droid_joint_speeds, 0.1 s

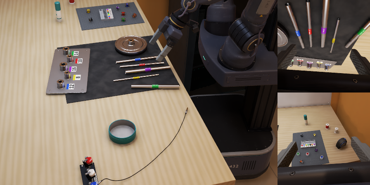R joints 35 -45 17 121 26 34 136, 355 -293 330, 91 -6 -40, -1 -99 12, 110. L joints 24 -4 26 125 -42 30 34, 426 262 101, 55 6 -83, -11 99 0, 110. Torso joints 370. Camera 599 1550 945, -6 -77 -63, -100 8 0

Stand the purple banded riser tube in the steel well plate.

[0.00, 0.00, 0.00, 0.00, 0.00, 0.00, 0.00, 0.00, 0.04, 0.28, 0.01, -0.08, -0.38, -0.09, 0.31, 0.25, 0.000]
